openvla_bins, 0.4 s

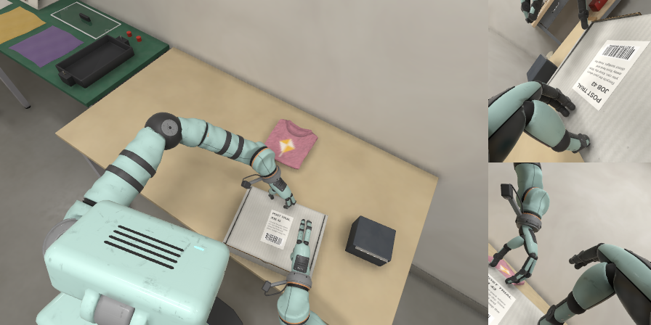R 162 214 826, 19 -33 92, 20 -91 -37, 81, tips 13 -10 103, 18 88 105, 3 89 105. L 117 130 960, -2 52 85, -85 -46 26, 40, tips 12 -13 105, 18 -66 105, 3 -65 105. Base. Camera 1745, 5 -55 -84

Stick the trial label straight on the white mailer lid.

136 128 129 116 117 133 255 128 128 128 128 128 128 128 128 128 128 128 117 128 127 128 155 129 127 128 128 128 128 128 128 128 128 128 128
